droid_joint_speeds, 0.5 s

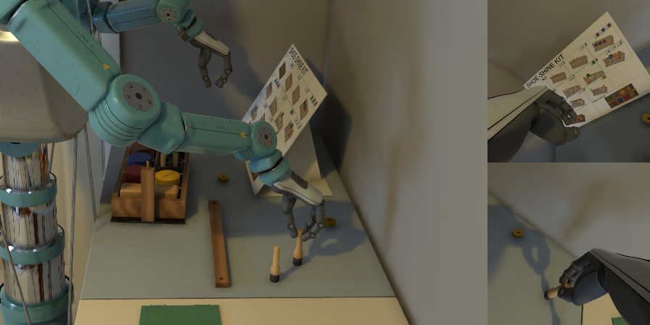R joints 45 22 -64 59 17 -48 60, 574 -209 75, 0 0 -100, 99 -16 0, 6, tips 15 35 125, 24 56 126, 7 56 126. L joints 6 40 -17 122 14 -84 48, 417 310 214, 0 0 -100, -96 -30 0, 13, tips 15 -33 124, 24 -61 125, 6 -61 125. Torso joints 457. Base. Camera 325 -1461 800, 9 91 -41, 100 -8 5

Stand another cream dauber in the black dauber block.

[-0.01, 0.05, 0.01, 0.14, 0.00, -0.09, 0.01, 0.99, 0.002, 0.013, -0.006, -0.003, -0.003, -0.003, -0.002, -0.003, -0.003, 0.00, 0.00, 0.00, 0.00, 0.00, 0.00, 0.00, 0.87, 0.000, 0.000, 0.000, 0.000, 0.000, 0.000, 0.000, 0.000, 0.000, 0.000, 0.000, 0.000, 0.000]
